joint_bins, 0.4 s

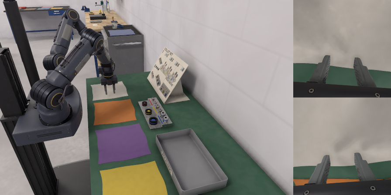R joints -43 70 8 81 -29 49 -19, 373 186 897, 0 0 -100, 100 -1 0, 44. L joints 46 32 20 113 -51 37 -78, 374 380 897, 0 0 -100, -100 1 0, 43. Torso joints 593. Base. Camera 262 -1088 1596, 25 82 -51, 96 -29 0

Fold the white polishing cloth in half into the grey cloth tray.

127 134 127 126 127 124 129 103 125 135 122 127 121 123 134 101 128 128 128 128
